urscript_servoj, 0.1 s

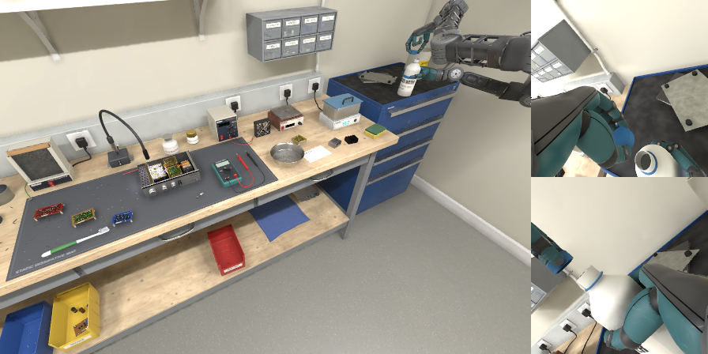R joints 5 24 -21 104 47 -19 62, 585 -91 831, 35 92 -17, 93 -36 0, 53, tips 16 16 124, 21 83 125, 4 85 125, -13 87 122. L joints 77 -9 -67 65 27 -111 90, 599 -88 953, 1 2 -100, -82 -57 -2, 24, tips 15 -27 124, 25 -66 125, 6 -66 125, -10 -42 56. Torso joints 492. Base. Camera -143 1365 1346, 62 -42 -66, -56 -83 -1
servoj([0.0844, 0.4204, -0.3615, 1.8177, 0.8182, -0.3261, 1.0789]) # right
rq_move(115) # right
set_thumb([0.016, 0.016, 0.124]) # right
set_index([0.021, 0.083, 0.125]) # right
set_middle([0.004, 0.085, 0.125]) # right
set_ring([-0.013, 0.087, 0.122]) # right
servoj([1.3423, -0.1635, -1.1703, 1.1333, 0.4706, -1.9398, 1.5655]) # left
rq_move(191) # left
set_thumb([0.015, -0.027, 0.124]) # left
set_index([0.025, -0.066, 0.125]) # left
set_middle([0.006, -0.066, 0.125]) # left
set_ring([-0.010, -0.042, 0.056]) # left
set_torso([0.492])
set_base([0.000, 0.000, 0.0000])

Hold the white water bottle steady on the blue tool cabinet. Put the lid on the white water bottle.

servoj([0.0828, 0.4199, -0.3608, 1.8185, 0.8170, -0.3262, 1.0787]) # right
rq_move(154) # right
set_thumb([0.017, 0.043, 0.119]) # right
set_index([0.020, 0.066, 0.123]) # right
set_middle([0.004, 0.078, 0.123]) # right
set_ring([-0.013, 0.084, 0.122]) # right
servoj([1.4014, -0.2450, -1.2500, 1.0222, 0.5718, -1.9957, 1.7649]) # left
rq_move(229) # left
set_thumb([0.019, -0.060, 0.111]) # left
set_index([0.022, -0.048, 0.119]) # left
set_middle([0.005, -0.049, 0.118]) # left
set_base([0.000, 0.000, -0.0001])
